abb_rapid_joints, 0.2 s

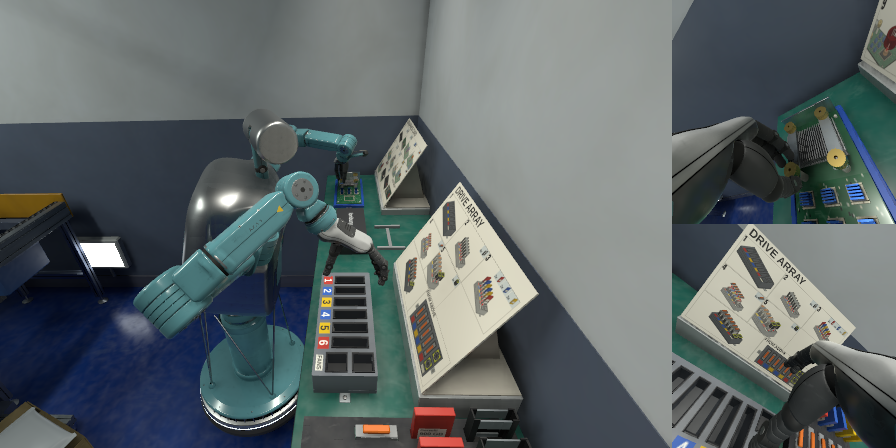R joints 85 119 -22 134 106 -88 47, 339 -419 241, 0 0 -100, 94 -35 0, 96, tips 15 -12 123, 21 106 124, 4 106 125. L joints 132 71 -113 109 71 -114 134, 478 483 65, 1 0 -100, 22 -98 1, 23, tips 15 -28 124, 24 -66 125, 6 -66 125. Torso joints 136. Base. Camera 221 -966 701, 13 85 -52, 99 -17 -3
T_ROB_R: MoveAbsJ [84.6,118.5,-21.9,134.3,105.6,-88.3,46.7], vmax, fine, tool0;
T_ROB_R: g_MoveTo 96.0;
T_ROB_R: Set_thumb [15.0,-12.0,123.1];
T_ROB_R: Set_index [21.2,105.7,124.2];
T_ROB_R: Set_middle [4.0,106.3,125.3];
T_ROB_L: MoveAbsJ [131.8,71.5,-113.4,109.0,71.1,-113.9,133.6], vmax, fine, tool0;
T_ROB_L: g_MoveTo 23.3;
T_ROB_L: Set_thumb [15.0,-27.7,124.4];
T_ROB_L: Set_index [24.4,-66.1,125.5];
T_ROB_L: Set_middle [5.9,-66.0,125.4];
Set_torso [136.1];
Set_base [0.0,0.0,0.0];

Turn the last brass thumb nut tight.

T_ROB_R: Set_index [21.2,105.6,124.3];
T_ROB_L: MoveAbsJ [131.8,71.4,-113.5,108.9,71.1,-113.9,133.3], vmax, fine, tool0;
T_ROB_L: g_MoveTo 19.1;
T_ROB_L: Set_thumb [15.0,-31.7,124.4];
T_ROB_L: Set_index [23.4,-62.1,125.5];
T_ROB_L: Set_middle [6.0,-62.0,125.4];
